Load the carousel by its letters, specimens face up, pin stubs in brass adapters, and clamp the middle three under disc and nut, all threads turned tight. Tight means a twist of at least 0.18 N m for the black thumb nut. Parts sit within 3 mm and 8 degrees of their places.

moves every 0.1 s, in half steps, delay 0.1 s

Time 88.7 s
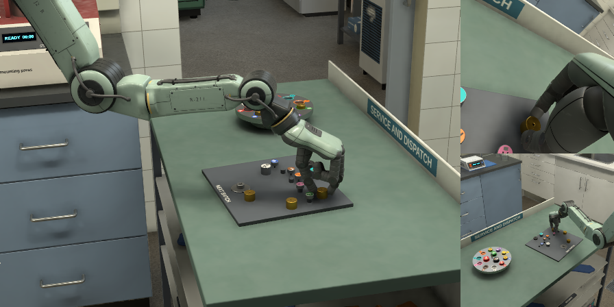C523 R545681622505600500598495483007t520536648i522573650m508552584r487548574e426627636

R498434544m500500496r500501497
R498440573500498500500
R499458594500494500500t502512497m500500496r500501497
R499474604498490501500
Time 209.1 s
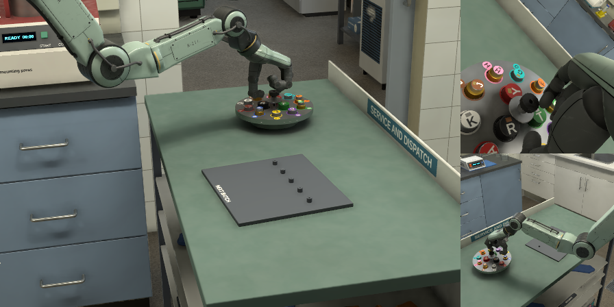C523 R520670736503600502586496550022t523527629i522585630m508552589r487548580e423625670

R482508505i500500501
R483508511
R489508517
R496508519i500501502
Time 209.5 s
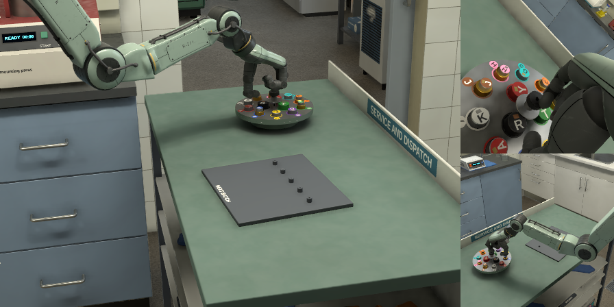C523 R518670738503600502587496550022t523527629i523584630m508552589r487548580e421626670

R500506519
R508506516
R512508511i499503502
R516506506i499504502
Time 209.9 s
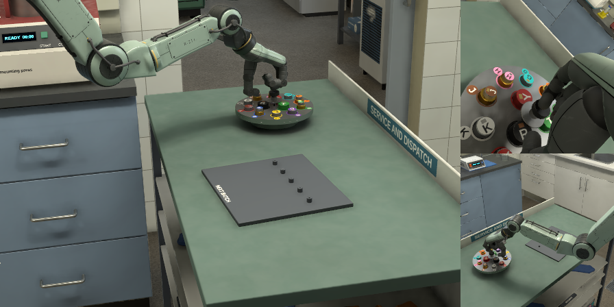C523 R519670741503600502586496550021t523527629i523582630m508552589r487548580e423624672

R517506501i499505502
R517508493i499505502
R514508488i499505502
R509508485i499505503
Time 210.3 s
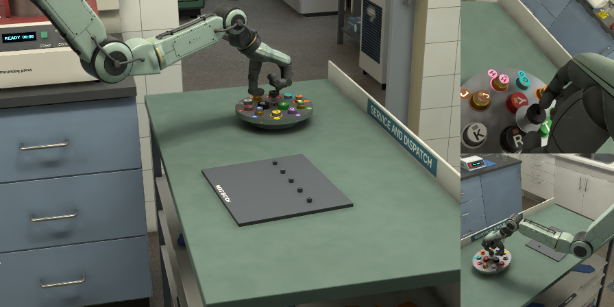C523 R522670741503600502586496550021t523527629i523584630m508552589r487548580e426623673

R505508482i499505503
R498508482
R492508484
R488510486
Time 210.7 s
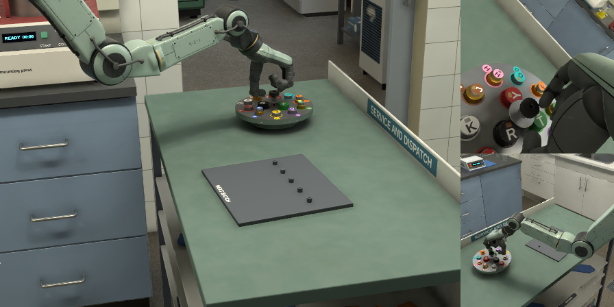C523 R522670738503600502586496550023t523527629i522587631m508552589r487548580e424624671

R485510491i499502501
R481510496
R481510503i499499501
R483510511
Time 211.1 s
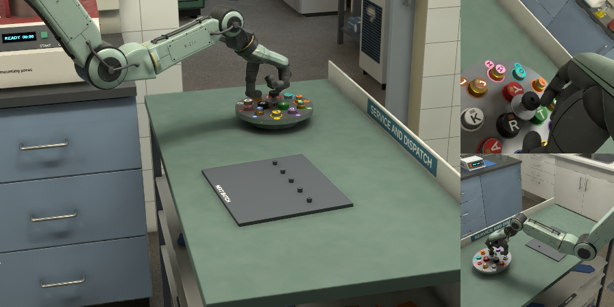C523 R519670736504600502587496550024t523527629i522589631m508552589r487548580e422626670

R488510518i500497500
R494510520
R500510519i500499500
R507508517
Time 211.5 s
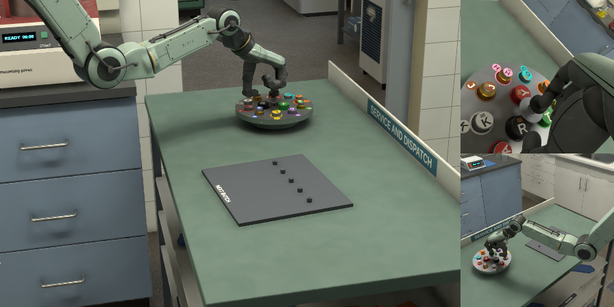C523 R518670740503600502587496550022t523527629i522585630m508552589r487548580e422625671

R510508512
R514506507
R517506501
R518506495i499503502
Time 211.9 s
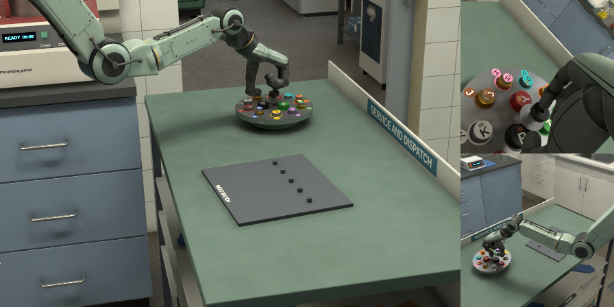C523 R520671742503600502586496550021t523527629i523583629m508552589r487548580e425623673

R514506488i499504503
R509506485
R505506482
R498508482i499504502
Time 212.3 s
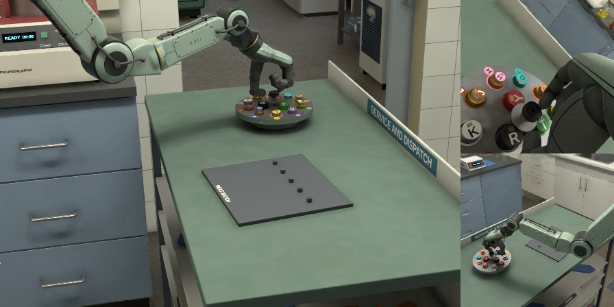C523 R523670739503600502586496550022t523527629i523584630m508552589r487548580e425623672

R492508484
R487508487i499503502
R485508491
R483510497
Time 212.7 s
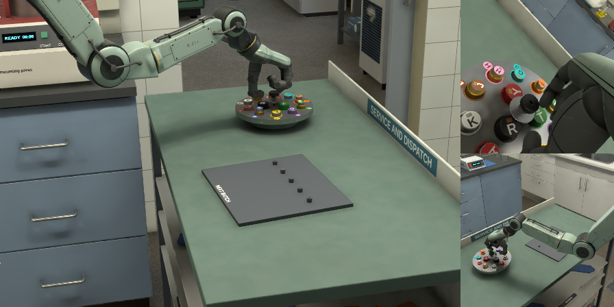C523 R521670737503600502586496550023t523527629i522587631m508552589r487548580e424625670

R481510503
R483510511i500499500
R488510515i500498500
R493510512
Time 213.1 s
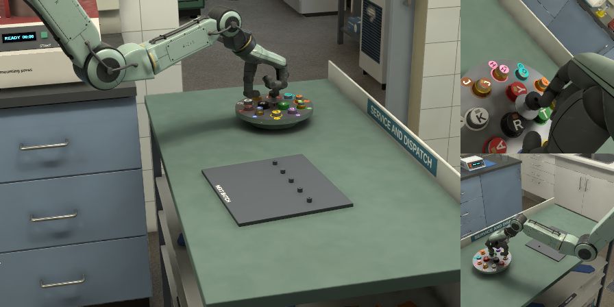C523 R518670737503600502587496550023t523527629i522587631m508552589r487548580e421626670

hold
Ri499500501
hold
R497508502
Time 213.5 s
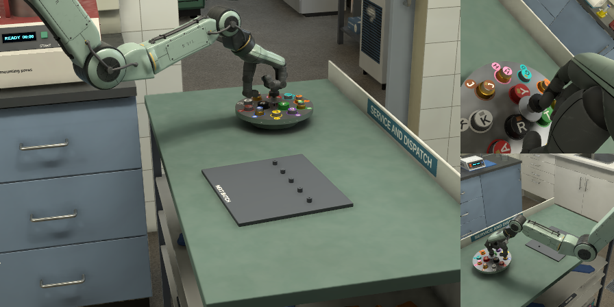C523 R518670738503600502587496550022t523527629i522586630m508552589r487548580e421626670

R499508510
R501508516
R507508517
R510508512i499501501
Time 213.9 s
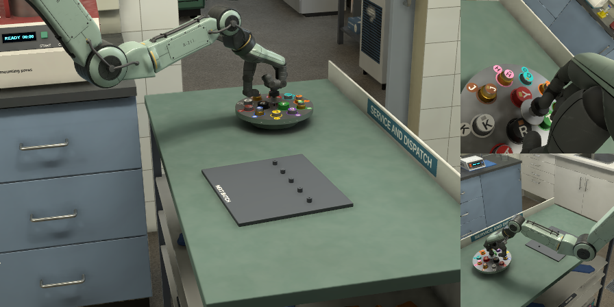C523 R518671741503600502586496550021t523527629i523584630m508552589r487548580e423625672

R514508507i499502501
R517506501i499503502
R516506495i499504502
R514506488i499505502
